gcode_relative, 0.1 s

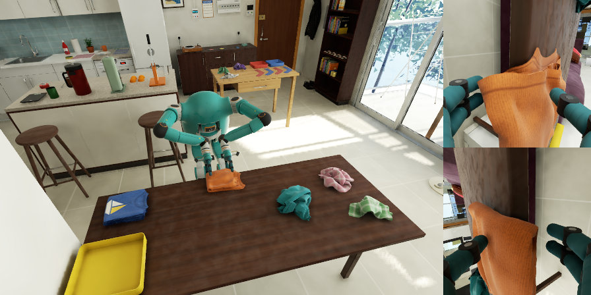R 577 -64 1, 85 -1 -52, -52 -1 -85, 71, tips 0 -45 146, 12 43 146, -12 43 147. L 573 73 -2, 84 2 -54, 54 0 84, 80, tips 0 49 145, 12 -48 147, -12 -48 147. Base. Camera 1635 -164 959, -81 14 -58, 20 98 -5

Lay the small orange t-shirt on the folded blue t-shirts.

T1 G91 G1 X0.1 Y0.1 Z0.5 A0.0 B0.0 C0.0 S62.0
T1 M100 (thumb) 0.0 2.7 0.0
T1 M100 (index) 0.0 -2.7 0.0
T1 M100 (middle) 0.0 -2.7 0.0
T2 G91 G1 X0.1 Y0.0 Z1.0 A0.0 B0.0 C0.0 S70.2
T2 M100 (thumb) 0.0 -3.1 0.0
T2 M100 (index) 0.0 2.2 0.0
T2 M100 (middle) 0.0 2.7 0.0
